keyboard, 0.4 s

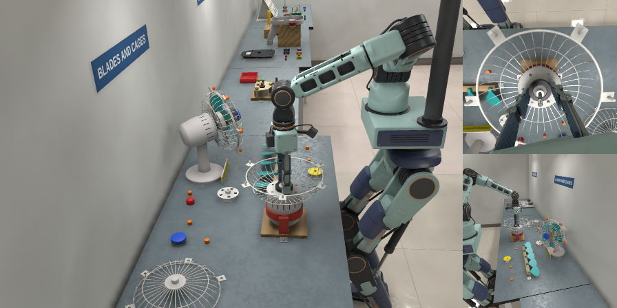R 115 706 1161, -1 100 -1, 10 -1 -100, 50. Base. Camera 863, -3 46 89, 100 6 0

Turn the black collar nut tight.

> e4 x9
